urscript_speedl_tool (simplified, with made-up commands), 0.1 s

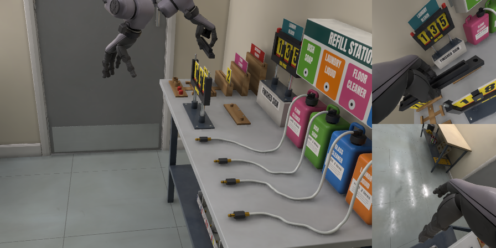R -194 428 1201, 16 97 -18, -84 23 49, 96, tips 15 -12 123, 26 105 124, 5 106 125, -16 106 122, -40 102 103. L 110 417 1582, 4 100 1, -98 4 -21, 18, tips 14 -30 124, 22 -63 126, 5 -64 125, -12 -42 56, -28 -39 51. Base. Camera 1453, 3 45 89, 100 -6 0

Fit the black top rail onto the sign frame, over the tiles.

right: speedl(in_tool([0.000, 0.000, 0.000, 0.00, 0.00, 0.00]), a=5)
right: rq_move(0)
right: set_thumb([0.000, 0.000, 0.000])
right: set_index([0.000, 0.000, 0.000])
right: set_middle([0.000, 0.000, 0.000])
right: set_ring([0.000, 0.000, 0.000])
right: set_little([0.000, 0.000, 0.000])
left: speedl(in_tool([0.222, 0.061, -0.017, 0.00, 0.00, 0.00]), a=5)
left: rq_move(247)
left: set_thumb([0.000, 0.000, 0.000])
left: set_index([0.000, 0.000, 0.000])
left: set_middle([0.000, 0.000, 0.000])
left: set_ring([0.000, 0.000, 0.000])
left: set_little([0.000, 0.000, 0.000])
set_base([0.000, 0.000, 0.00])
